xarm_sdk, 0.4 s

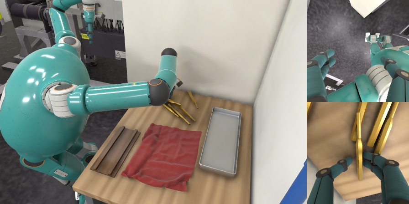R 528 -58 898, 0 0 -100, -81 -58 0, 24, tips 0 -22 145, 12 20 146, -12 19 147. L 197 327 1101, -10 -1 -99, -1 -100 1, 106, tips 0 62 145, 12 -61 146, -12 -61 146. Base. Camera 209 -950 1583, 21 77 -60, 97 -26 1
right.set_servo_cartesian([527.6, -58.3, 897.5, -180.0, -0.1, -54.4])
right.set_gripper_position(164)
right.move_thumb(0.0, -21.5, 145.4)
right.move_index(11.5, 20.4, 146.3)
right.move_middle(-11.5, 19.4, 146.6)
left.set_servo_cartesian([197.0, 327.5, 1101.3, 179.4, 5.7, -0.5])
left.set_gripper_position(718)
left.move_thumb(0.0, 62.2, 145.3)
left.move_index(11.5, -61.5, 146.1)
left.move_middle(-11.5, -61.3, 146.3)
base.move(0.0, 0.0, 0.0)

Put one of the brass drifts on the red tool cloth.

right.set_servo_cartesian([527.6, -58.3, 896.7, -179.9, -0.1, -54.4])
right.set_gripper_position(120)
right.move_thumb(0.0, -17.0, 145.4)
right.move_index(11.5, 16.9, 146.3)
right.move_middle(-11.5, 19.5, 146.3)
left.set_servo_cartesian([197.1, 327.5, 1101.0, 179.4, 5.7, -0.5])
left.set_gripper_position(721)
left.move_thumb(0.0, 62.9, 145.1)
left.move_index(11.5, -60.9, 146.5)
left.move_middle(-11.5, -61.3, 146.2)
base.move(0.0, 0.1, 0.0)
